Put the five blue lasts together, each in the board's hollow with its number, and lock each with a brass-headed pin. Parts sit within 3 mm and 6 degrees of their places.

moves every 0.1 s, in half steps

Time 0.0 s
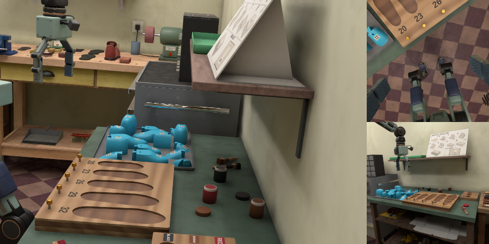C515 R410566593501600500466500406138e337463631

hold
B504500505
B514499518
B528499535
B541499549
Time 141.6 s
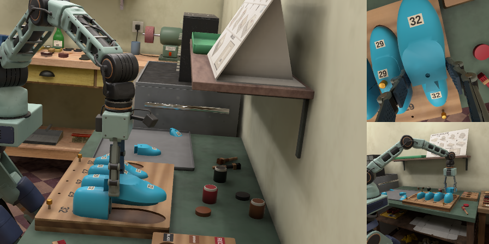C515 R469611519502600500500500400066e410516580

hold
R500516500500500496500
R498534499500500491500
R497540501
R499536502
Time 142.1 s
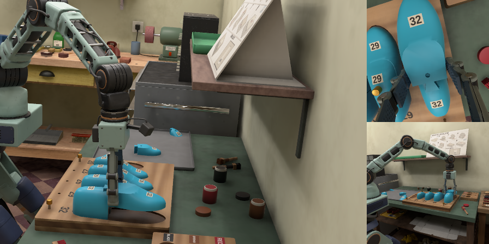C515 R469619519506600500500500400066e409516579

R500538500
R500536500
R500526500
R500514500
R500506500
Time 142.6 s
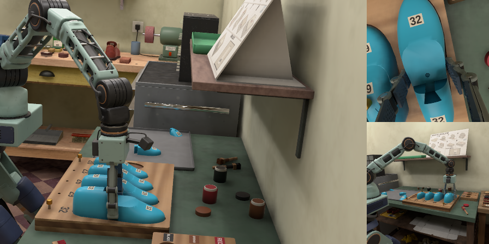C515 R469626519506600500500500400066e410519577

R500508500499500502510
R500504500499500502507
hold
hold
hold
hold
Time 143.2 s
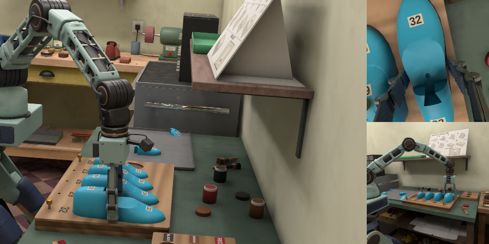C515 R469627519505600500499500400073e411520577

R499490502
R499474502
R499448506
R498428514
R495420533501498503500
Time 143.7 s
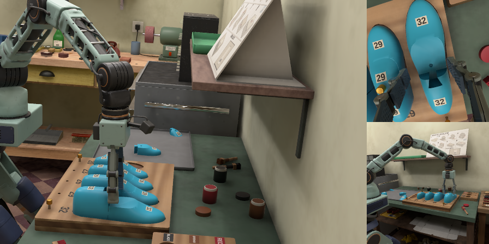C515 R468614521505600500500500400073e409515580

R491420553
R489434575501498503500
R485448593501498503500
R486468606503496504500
R483484611502496505494
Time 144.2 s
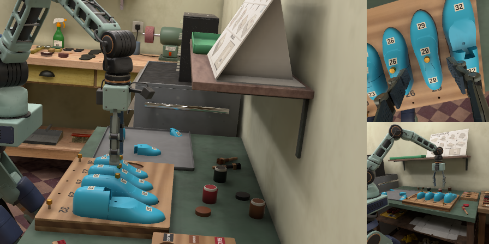C515 R465601542503600500502500400073e401499596

R482498613
R483508616500498504500
R481516615500496504500
R484520614
R483522611501498503500
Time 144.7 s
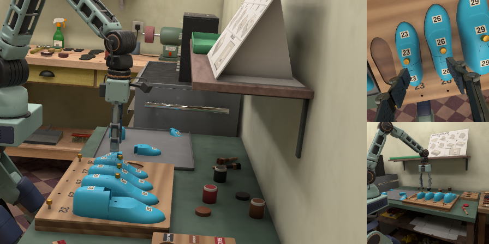C515 R460604576500600499505499400067e394489611

R483526611500496504500
R485526612
R484526610501498503500
R481528611499496502500
R483530611499496502500
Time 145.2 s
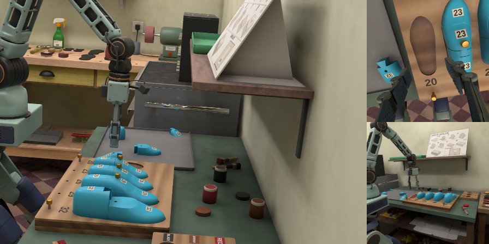C515 R455611607498600498508498400067e390486622

R484534610499498502500
R484540605498498504500
R486542591499496502500e522508515
R488544572
R494536541500500500500
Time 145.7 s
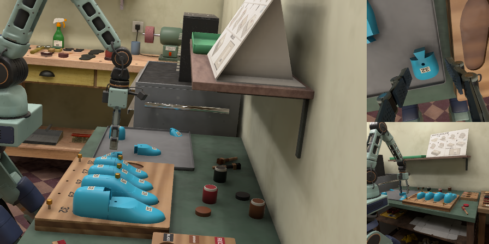C515 R451622631497600496510496401067e395487628

R498526519
R499514506
hold
hold
hold
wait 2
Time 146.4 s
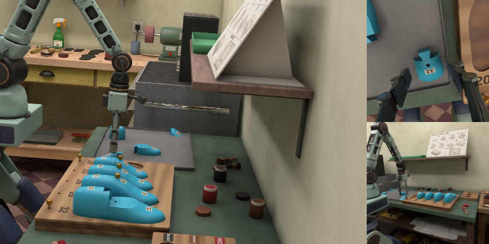C515 R451625633497600496510497401067e397488629

R503500499
hold
hold
hold
R500508500
R500518500
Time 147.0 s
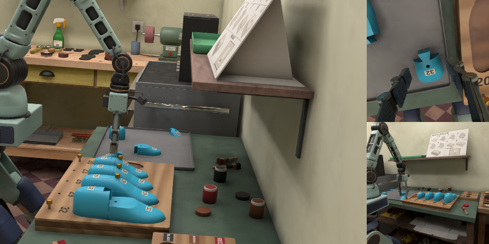C515 R451626633497600496510497401067e398488629

R501526498
R501526498
R500522500
R500514500
hold
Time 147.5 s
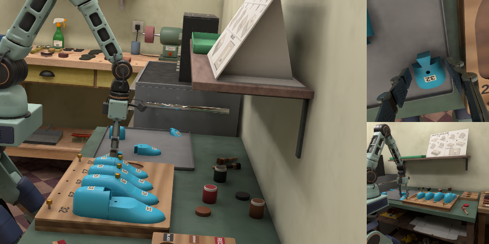C515 R452632632496600496510497401067e403491629

hold
R500500500500500500474
hold
hold
hold
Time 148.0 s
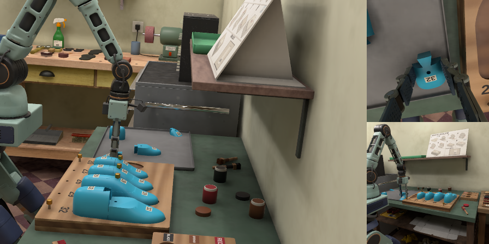C515 R452632632496600496510497401050e403491629

R500498500
hold
hold
hold
R500486500
R501470498500502500500
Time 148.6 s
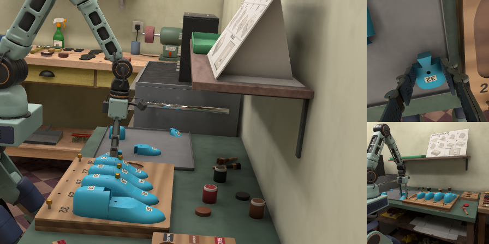C515 R452630632497600496510497401049e402490629

R503448484499514497500
R505430467499528497500
R507430443499544497500
R511440425499558497500
R513454420500566496500
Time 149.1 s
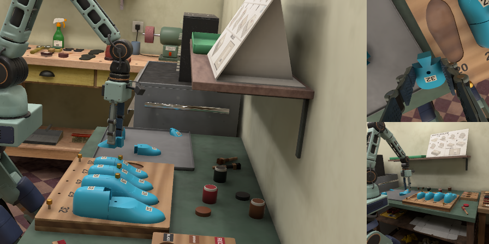C515 R454613618498600497472497404049e390485627

R512464417498568495500
R512472417497568496500
R514478418497568496500
R513482416497568496500
R512486417498568495500
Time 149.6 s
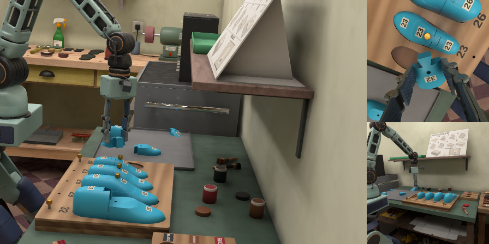C515 R457606596500600497419498441049e390485624

R512488417498568495500
R513488416498568495500
R514490418498566495500
R512492417497568496500
R512494417498568495500
